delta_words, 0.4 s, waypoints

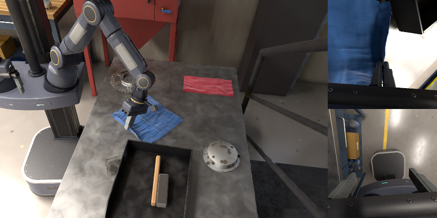R -548 658 738, 0 100 0, -100 0 -5, 110. L -114 866 762, -32 89 -32, -63 -45 -63, 2. Camera 903, 3 70 71, 100 -4 0

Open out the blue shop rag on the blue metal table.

R right 0 L right 8 up 9 away 8 tipnear 12 tipleft 12 close 2
